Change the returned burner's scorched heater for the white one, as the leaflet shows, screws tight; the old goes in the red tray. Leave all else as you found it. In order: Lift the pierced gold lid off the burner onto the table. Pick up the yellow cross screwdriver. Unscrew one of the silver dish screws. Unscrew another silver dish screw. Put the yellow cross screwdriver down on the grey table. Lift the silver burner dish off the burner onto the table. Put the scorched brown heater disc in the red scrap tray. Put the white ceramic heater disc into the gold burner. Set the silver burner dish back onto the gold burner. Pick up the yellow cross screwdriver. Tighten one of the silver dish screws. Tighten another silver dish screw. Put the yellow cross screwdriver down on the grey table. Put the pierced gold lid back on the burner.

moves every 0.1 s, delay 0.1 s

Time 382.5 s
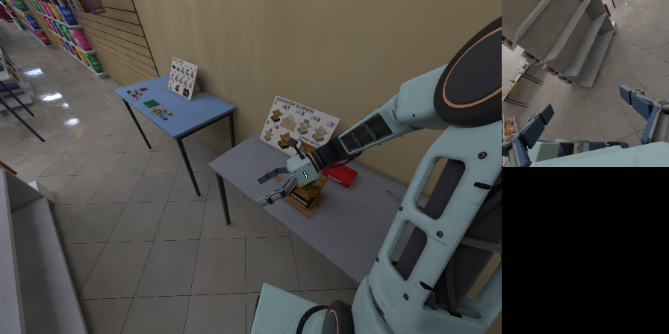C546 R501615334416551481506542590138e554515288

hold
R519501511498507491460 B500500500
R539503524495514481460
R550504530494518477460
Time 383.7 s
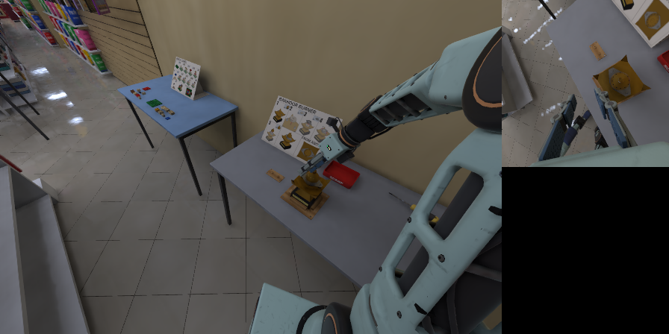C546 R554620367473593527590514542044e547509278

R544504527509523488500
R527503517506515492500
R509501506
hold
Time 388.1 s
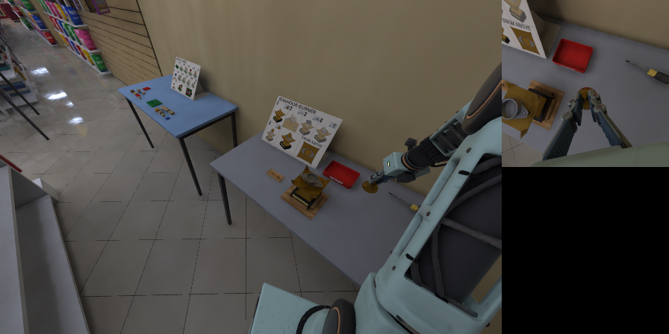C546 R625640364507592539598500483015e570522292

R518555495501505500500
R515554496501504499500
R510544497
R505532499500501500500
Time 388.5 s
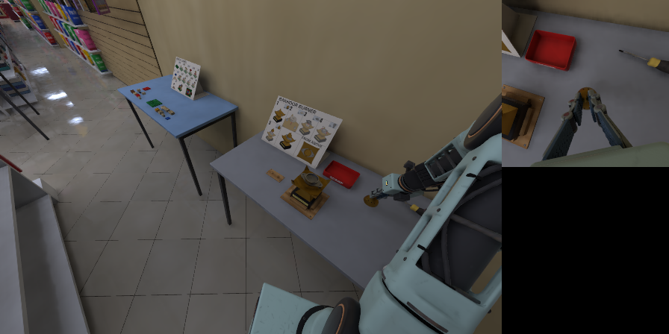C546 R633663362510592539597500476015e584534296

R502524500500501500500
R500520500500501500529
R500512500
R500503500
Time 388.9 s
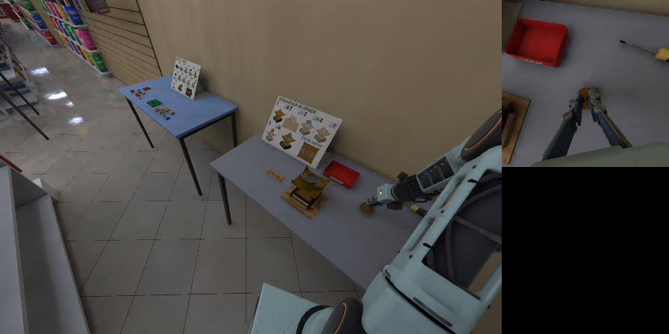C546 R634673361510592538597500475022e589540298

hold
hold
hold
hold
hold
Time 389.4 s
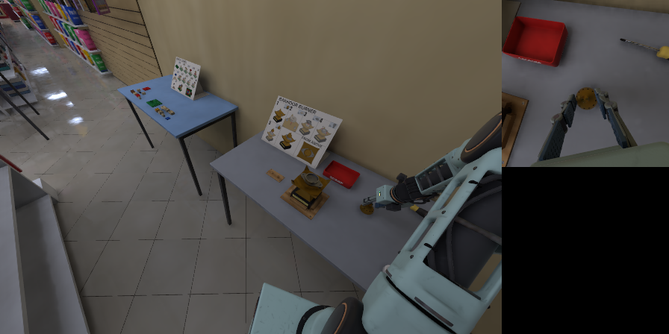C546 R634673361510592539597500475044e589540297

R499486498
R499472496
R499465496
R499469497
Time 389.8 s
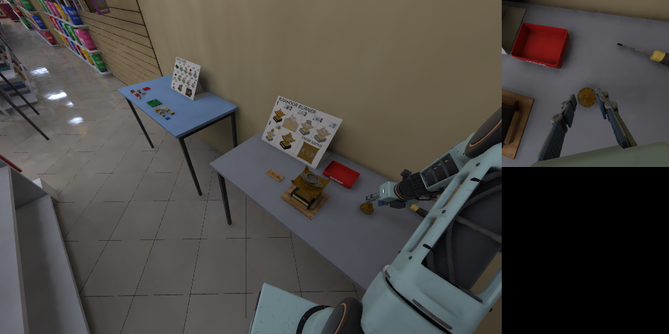C546 R634664360510592539597500474044e584533295

R500482499
R500494500
hold
hold
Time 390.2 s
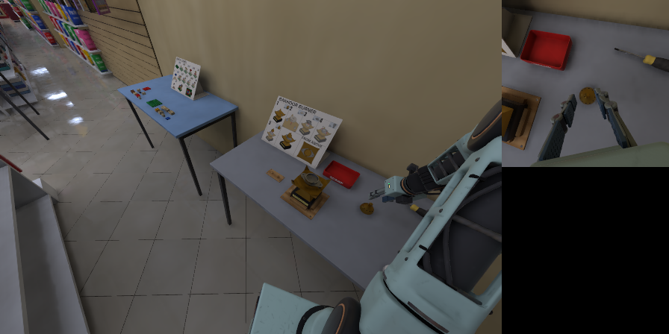C546 R633659360510592539597500475044e580530295

B501500500
B509496500
B523489500
B535484500
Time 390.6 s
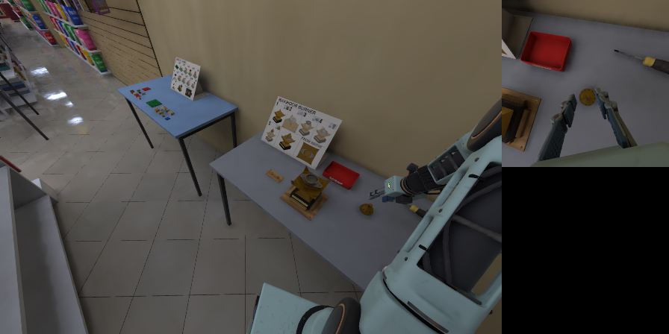C546 R634658360510592539597500474044e579530293

B540482500
R500501500 B535484500
B522490500
hold
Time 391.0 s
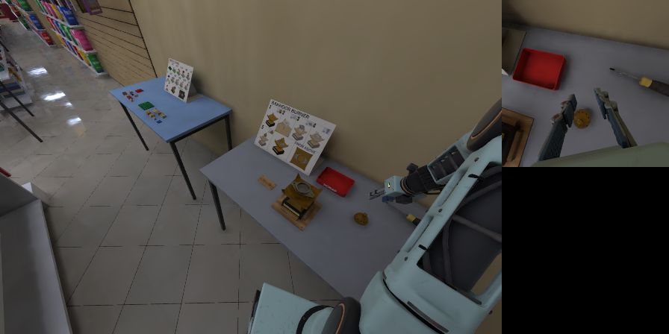C546 R633659360510592538597500475044e580531294

hold
hold
hold
hold
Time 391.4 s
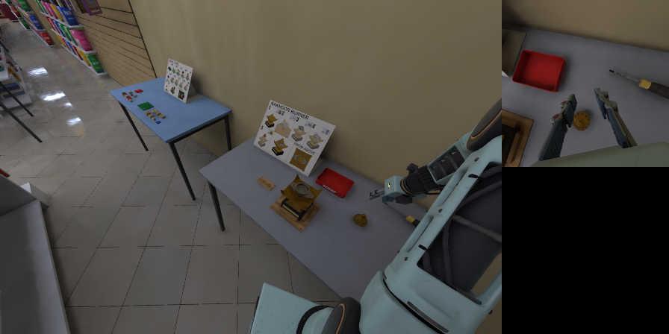C546 R633659360510592539597500475044e580530295

hold
R515500491500494500516
R532501482500487501500
R544502474500482501500
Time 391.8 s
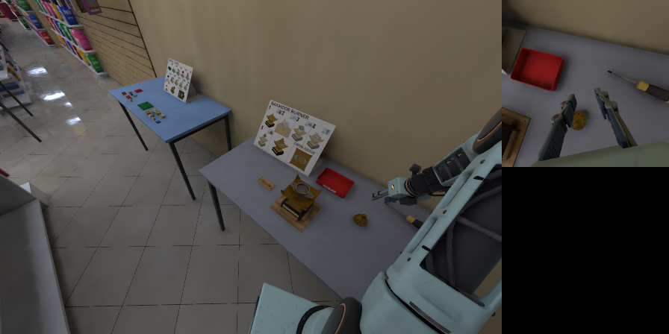C546 R640659356506592539599500484053e586532292

R547502472500481501500
R548502472501480501500
R549502472502480501500
R549502472503480501500
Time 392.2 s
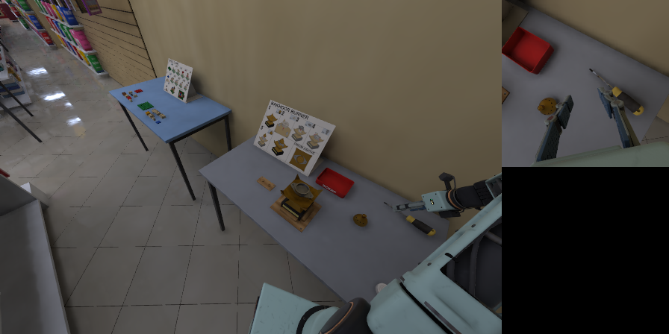C546 R663660343492591540599502517060e602544285

R548502472503481501500
R545505474503482500500
R541507478504484500500
R534510482504486500500
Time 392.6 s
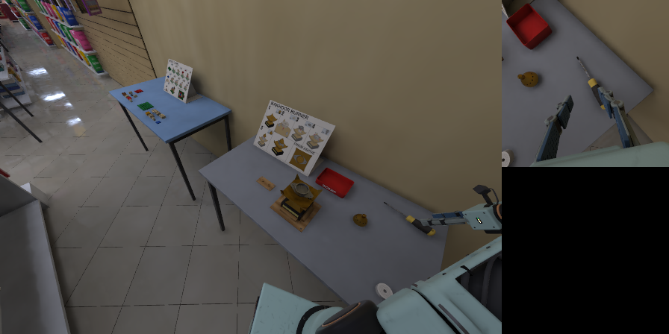C546 R680661333481590540592502540060e617565278

R526516486503489500500
R516515491503493500500
R507509497
R502501501
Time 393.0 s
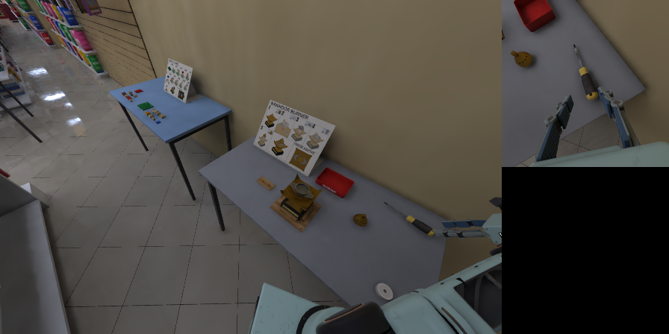C546 R687667329476588541586500551060e623586274

R500499502500500499500
hold
R500500501
hold
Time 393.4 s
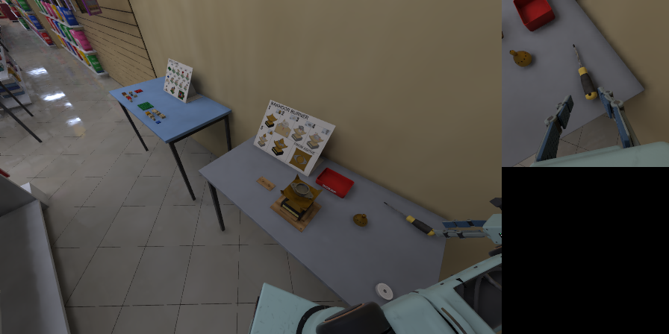C546 R687666329476588541586500551060e623585274

hold
hold
R499510505499499498488
R497520510499497497500
R496525514499496496500
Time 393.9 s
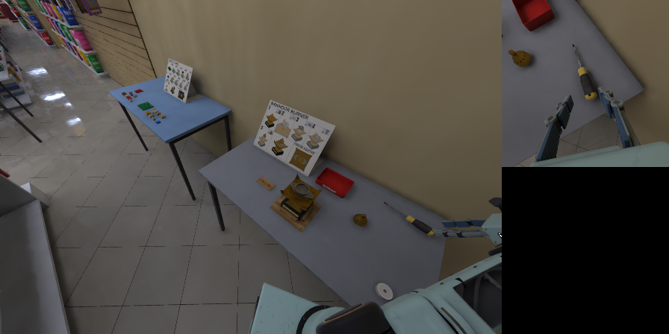C546 R687669331477589540585499552055e622587276

R497524513499496495500
R497523513499497495500
R497522511499497496500
R498514507
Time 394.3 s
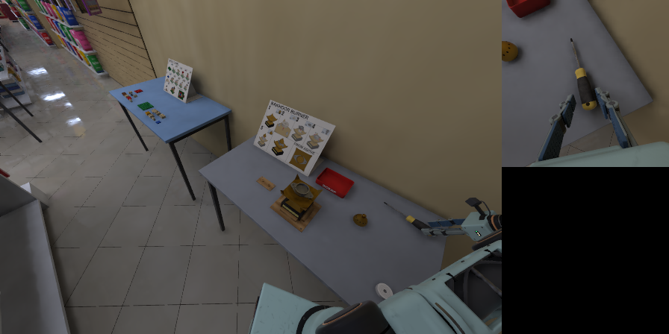C546 R685680336481591537582494556048e621590280

hold
R501500500500500499500
R501500500500500499460
R500501500500500500460
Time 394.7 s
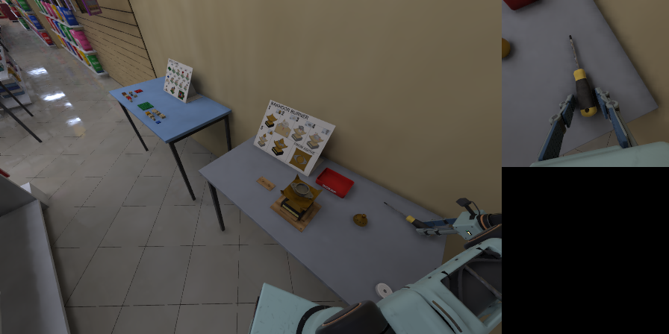C546 R685682337482591537581493558048e621590281

R500501500500500500460
R500500500500500500466
hold
hold
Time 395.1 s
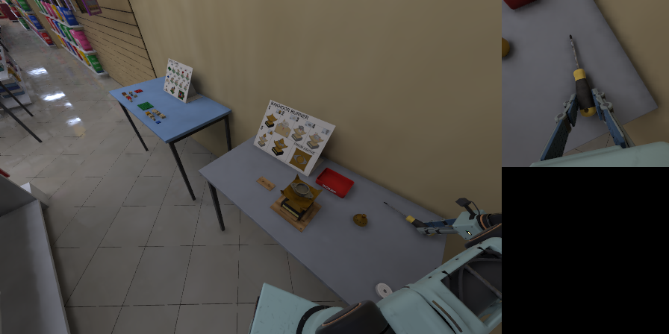C546 R685682337482591537581493558032e620590281

hold
hold
R500490499498500499500
R500478498496500497500
R500468496493500495500
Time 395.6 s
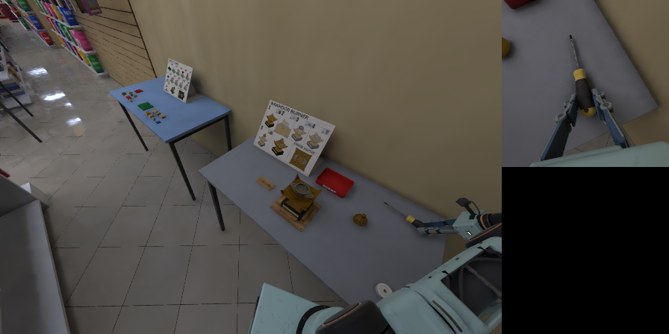C546 R685679337483592535581493558032e619584281

R498467492489500493500
R497466488484500490500
R496465485481501488500
R495467485479501488500
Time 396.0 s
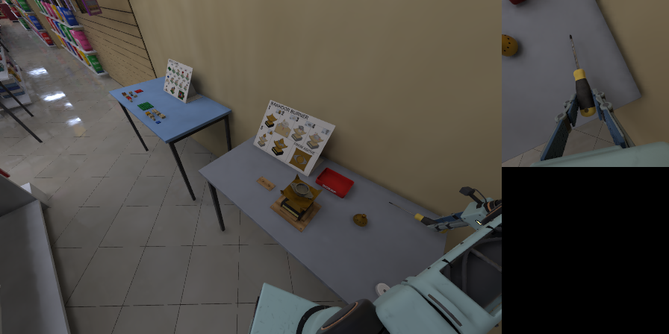C546 R684665333495598518581493558032e610563290

R494470486479500488500
R492473488479500487500
R490475490479501487500
R489477492479501487500
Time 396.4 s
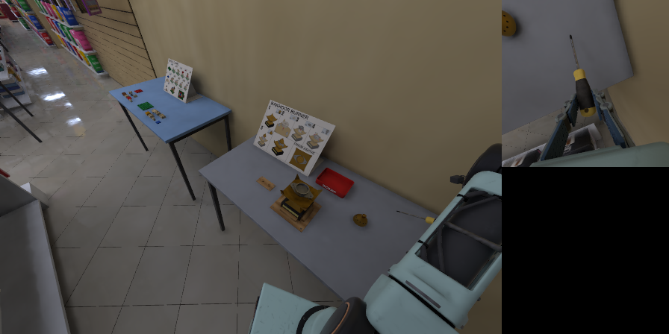C546 R681651327517597484581495559032e595552302

R488479494479501487500
R487481496479500487500
R487484498479500487500
R486488499479501487500
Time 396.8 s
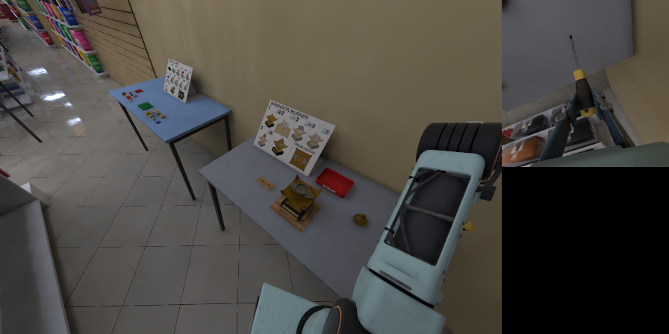C546 R676644325532586460580497560032e580553315

R485491499479501487500
R485494501479501486500
R485499502480500487500
R488506503484500490500
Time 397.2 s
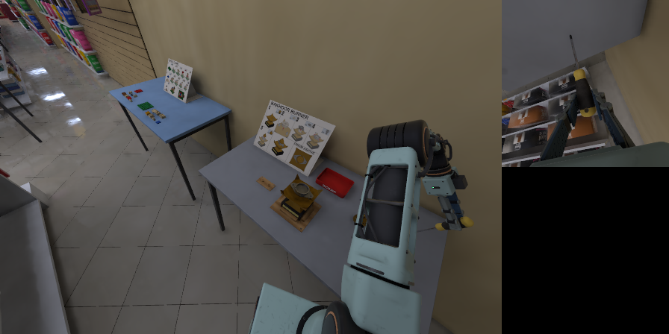C546 R669641324548559435581499559032e567565326

R491512503489500493500
R495516503493501496500
R497515503496500497506
R499509502
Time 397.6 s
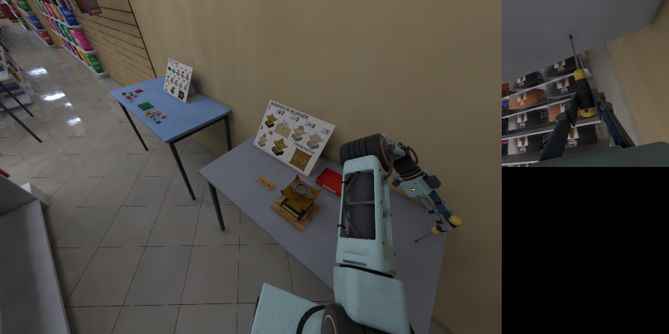C546 R666646326552547428581500559032e564577330

R499506501502500501500
R500506500508500506500
R500506500515500511500
R500506500518500514500
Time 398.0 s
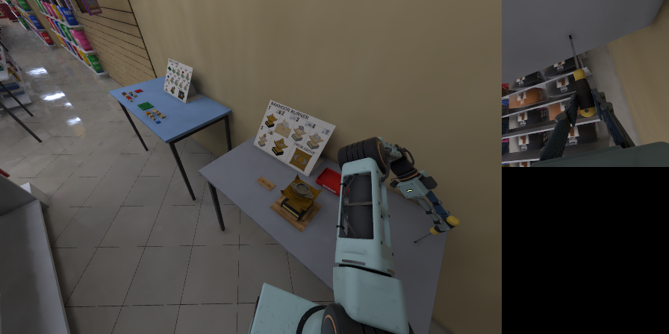C546 R666646326549556433581499559032e566570328

R500506499518500514500
R500506499518500513500
R499507500518500514500
R499508500518501514500
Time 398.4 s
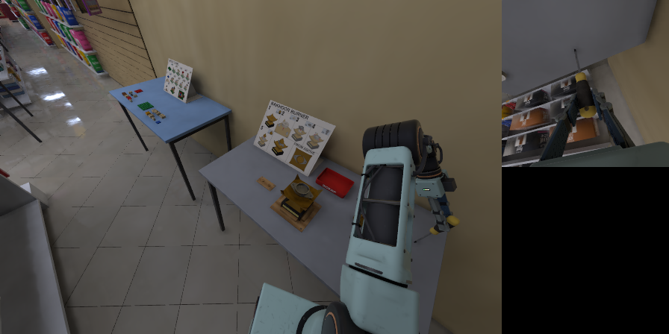C546 R667645325539576448581499559032e573555320

R499509499518501514500
R499509499519500514500
R499509499519500514500
R499510500518500514500
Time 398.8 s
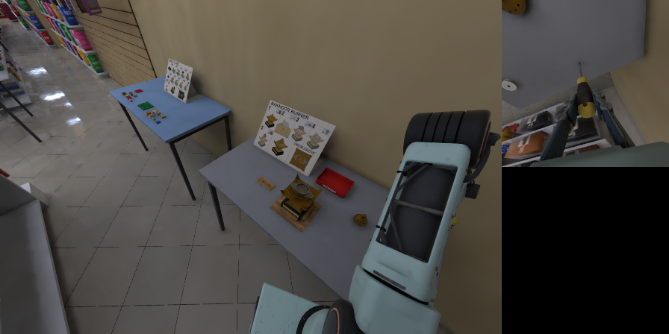C546 R667645325523592469581499559032e582544308

R500510499518500514500
R500510499518500514500
R500509499517500513500
R500508500511500509500
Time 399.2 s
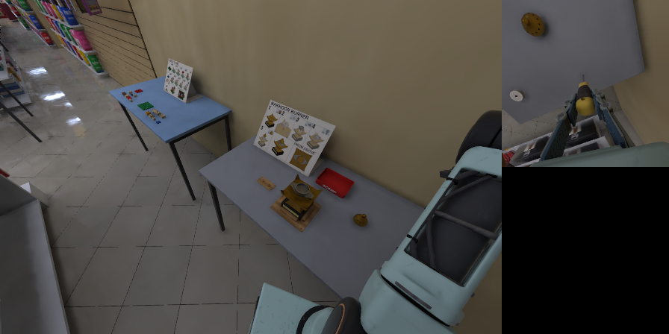C546 R668646324503600496581500559031e593540295

hold
R498507501501500501500
hold
hold
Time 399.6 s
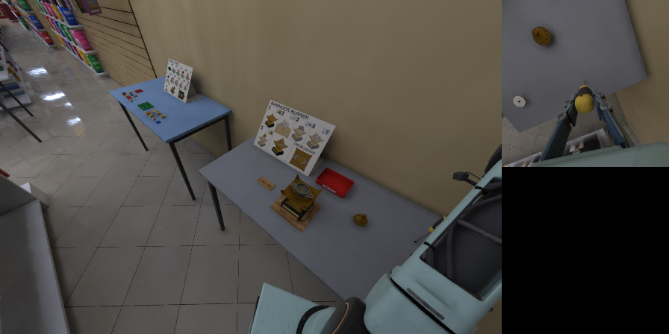C546 R668646324501600500581500559031e594540293

R499507500500500501490
hold
hold
hold
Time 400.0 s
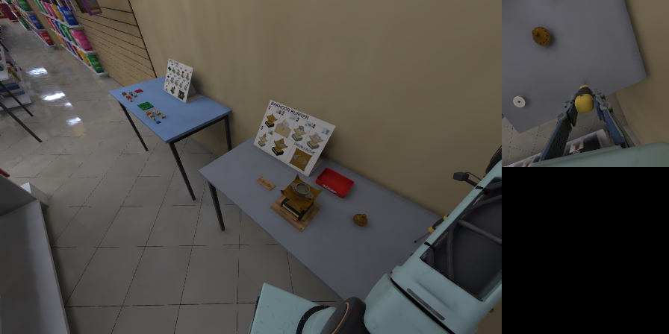C546 R668646324501600500581499559031e594540293

R499505501
R499498501
R499490500
R500489500
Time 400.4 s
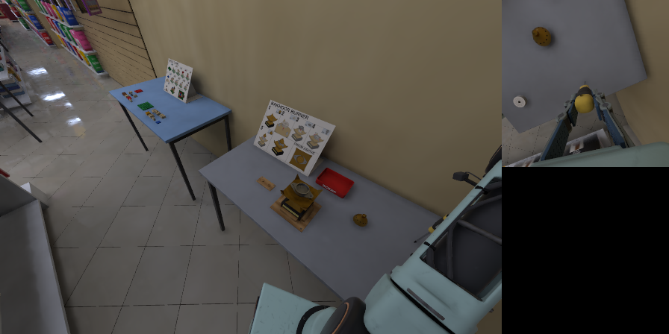C546 R667646324500600500581500559031e593539292

R500493500
hold
hold
hold
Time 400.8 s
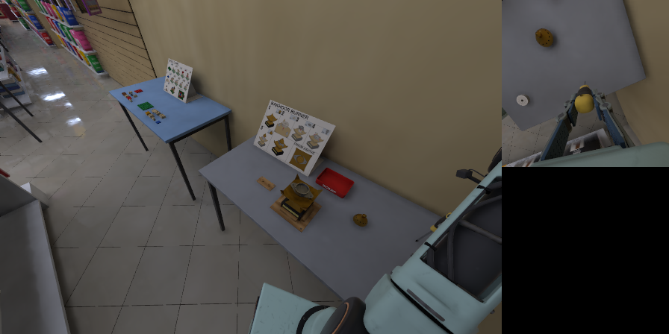C546 R667643324500600500581500559031e593539292

R500486500
R499471501
R495455503
R489449505
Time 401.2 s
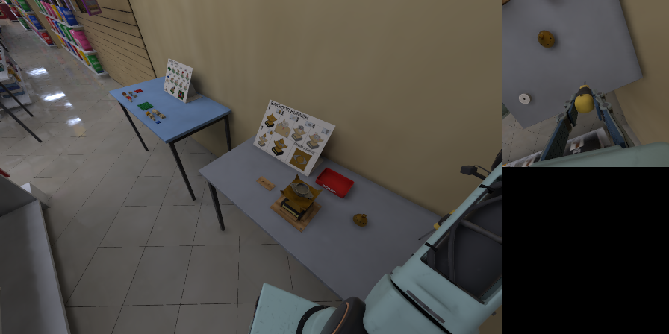C546 R667635324500600500581500559031e590535290

R486444506500499500500
R483444507
R476449510
R467457514499499501500
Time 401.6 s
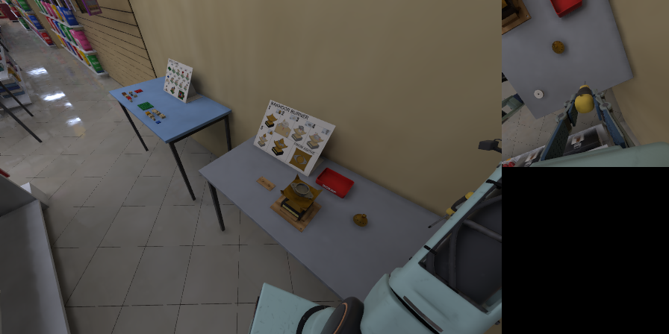C546 R660611327501600500580499560031e581525287

R456474519
R448489522500499500500
R444498523500498500500e469481492
R443499523
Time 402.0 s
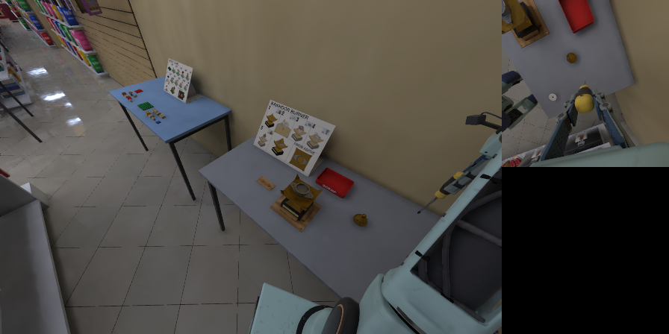C546 R640601335501600500579499561031e567517284

R444499523500499501500
R444500524500498501500
R445500523
R444500523500499501500
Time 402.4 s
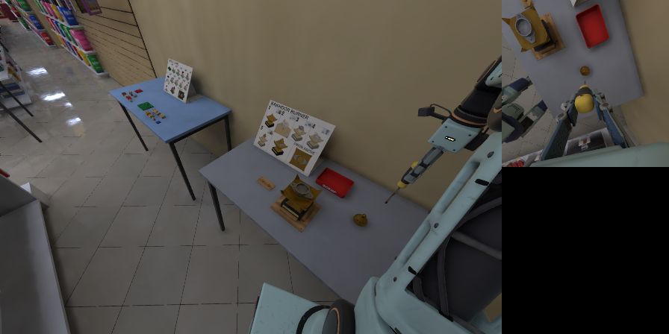C546 R616601345501600500578499563031e556512282

R444499523500498501500
R444500524
R444500524
R444500523500499500500
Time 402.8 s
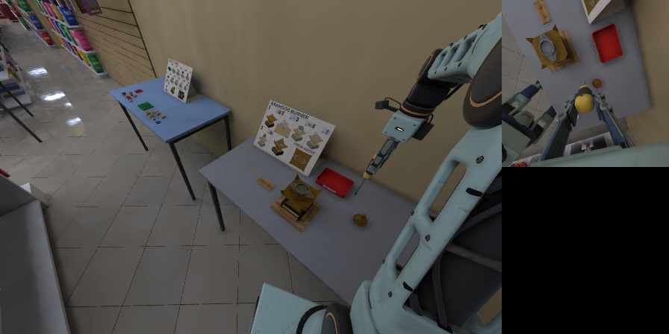C546 R591602355500600500577500564031e548510281

R444499523500498500500
R444500523501498501500
R444500524501498501500
R446501523
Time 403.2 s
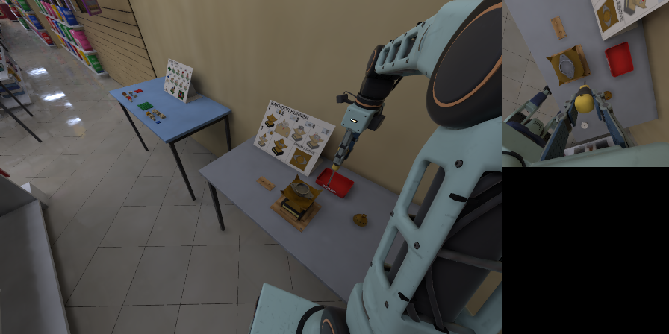C546 R564601366500600500575500566031e542511284

R449505521500499500500
R456510518500499500500
R469516513
R483519507501499501500
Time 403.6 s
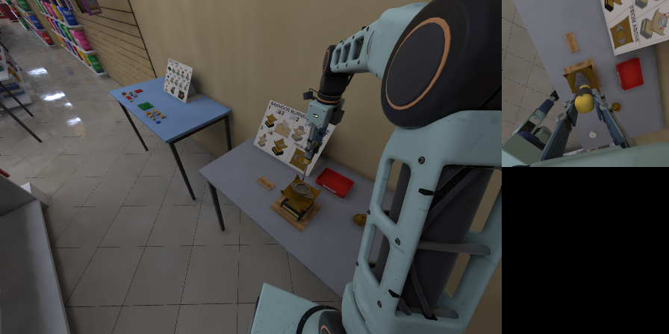C546 R545606374501600499574500567031e536514289

R493513502
hold
hold
hold
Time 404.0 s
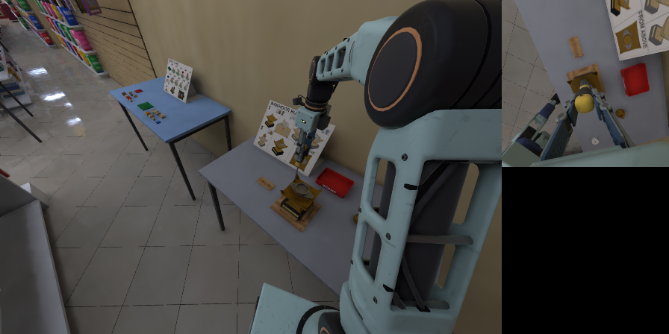C546 R543609374500600500573500568031e536514290

hold
R497503498
R494506497
R495508497
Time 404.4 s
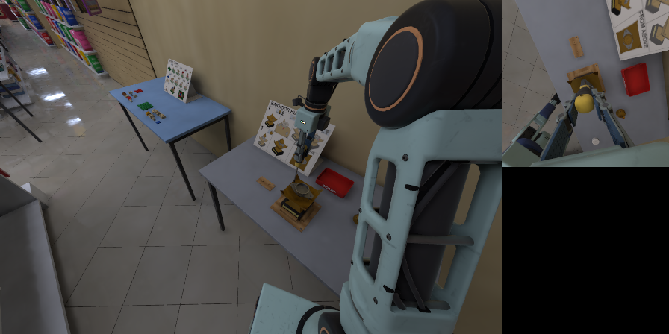C546 R542610373500600500573500568031e536514290

R498508499499496500500
R500507500499475500500
R500507500499452500500
R500507500499441501500
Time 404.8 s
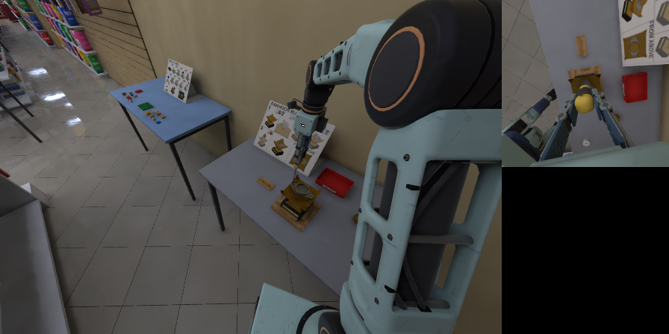C546 R541611374500600500545500589031e537514291

R500507500499440501500
R499507500499439501500
R499507500500439500500
R499507500500439501500
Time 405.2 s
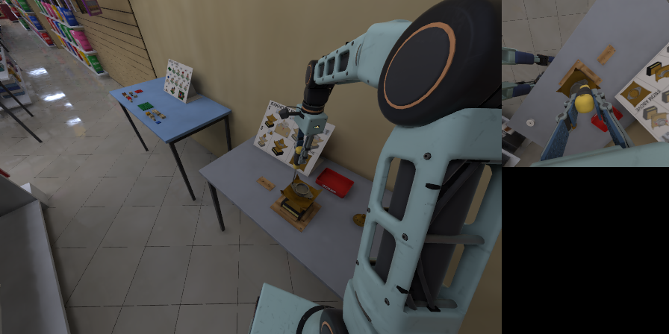C546 R541611373500600500458500591031e541514291

R500507500500440501500
R500507501500440501500
R499507501500439501500e514502500
R499507501500439501500
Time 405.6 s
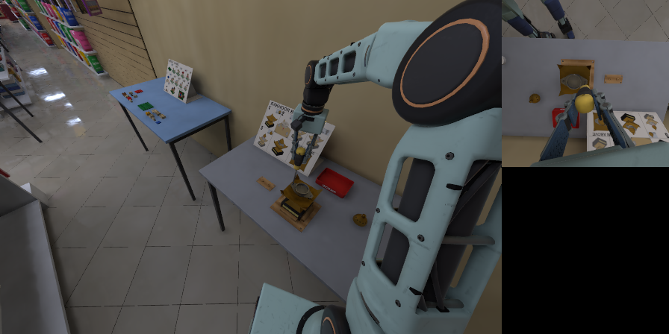C546 R541611373501600499403501524031e545515291

R500507500500439502500
R500507500500439502500
R499507500500439502500
R499507501500439502500
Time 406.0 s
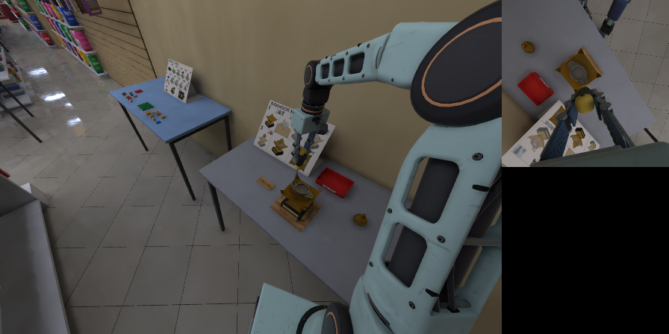C546 R541611373501600500420501440031e550515291

R499507501500439502500
R500506500500439502500
R500506500500439501500
R500506501500439501500
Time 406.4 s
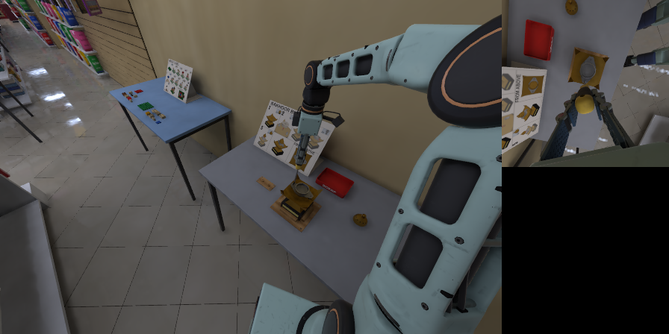C546 R541611373501600500498500400031e555516291

R501506501500439501500
R501506502500439502500e521508503
R501506502500444502500
R500506502500464502500
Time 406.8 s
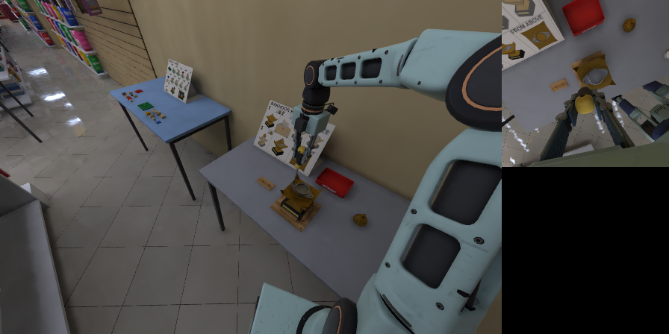C546 R541611373501600499575499434031e562519292

R500506501501486501500
R499506501
hold
hold
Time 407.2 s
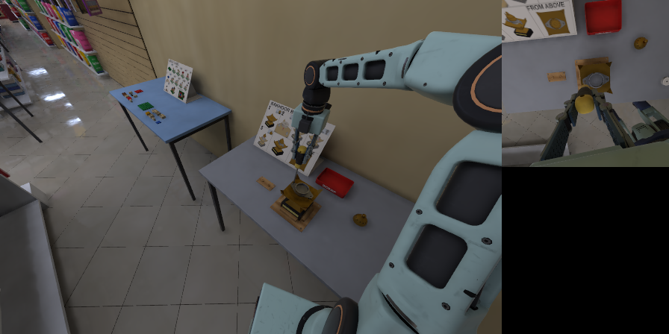C546 R541611373501600499583499444031e563519292

R500502502501503501500
R500498501501510501500
R500495500501529501500
R500493498500548500500
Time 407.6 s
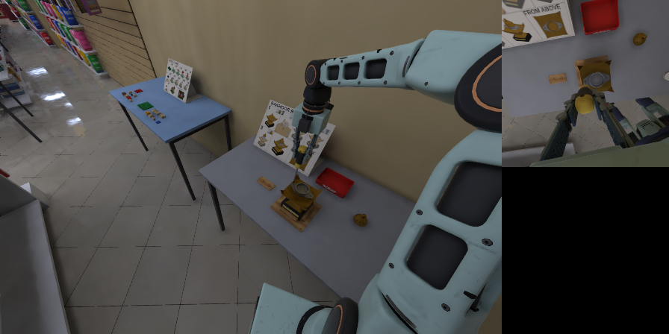C546 R542610373500600500562500421031e561518290

R500495499500557500500
R499499500500558499500
R499500500500559499500
R499500501500559500500
